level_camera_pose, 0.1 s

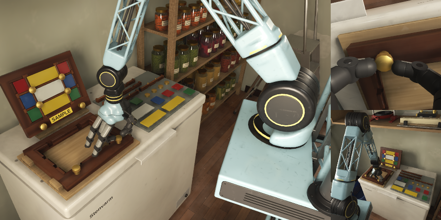R -156 730 822, 0 100 -1, -77 0 -63, 20, tips 0 -25 158, 30 111 167, 0 18 160, -30 109 169. Base. Camera 1649, 2 58 81, 100 -4 0
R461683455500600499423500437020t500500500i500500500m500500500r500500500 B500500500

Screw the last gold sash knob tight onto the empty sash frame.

R461683455500600500401500485005t500508497i500494504m500490496r500494503
